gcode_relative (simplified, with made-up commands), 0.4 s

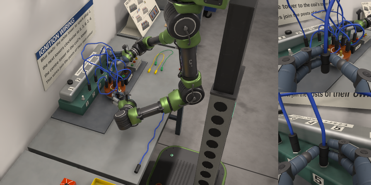R 612 -169 111, 85 49 -17, 51 -85 10, 13, tips 0 -17 144, 12 13 146, -12 12 146. L 404 142 167, 74 -65 -18, -67 -73 -14, 10, tips 0 16 145, 12 -12 146, -12 -11 146. Base. Camera -202 1328 1420, 28 -68 -68, -93 -38 0

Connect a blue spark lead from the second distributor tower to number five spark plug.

T1 G91 G1 X-0.2 Y0.3 Z0.0 A0.0 B0.0 C0.0 S27.0
T1 M100 (thumb) 0.0 -7.4 0.8
T1 M100 (index) 0.0 9.5 0.4
T1 M100 (middle) 0.0 10.1 0.5
T2 G91 G1 X0.0 Y-0.4 Z0.0 A0.0 B0.0 C0.0 S0.0
